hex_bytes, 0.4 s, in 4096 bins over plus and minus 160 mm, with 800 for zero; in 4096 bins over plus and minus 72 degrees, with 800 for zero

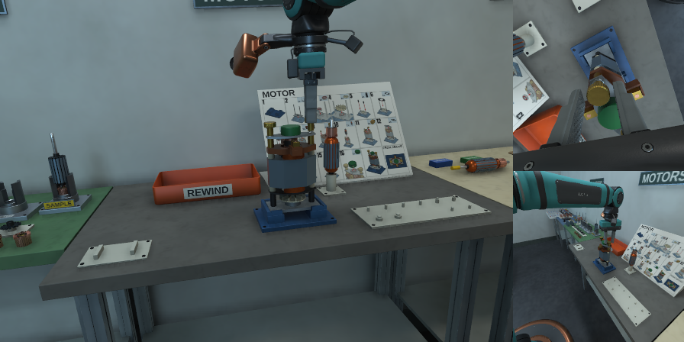R 106 90 697, 0 100 0, -8 0 -100, 33. Base. Camera 313, -2 28 96, 100 6 0

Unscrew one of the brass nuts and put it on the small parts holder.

8057FE805802808D52B27800800800
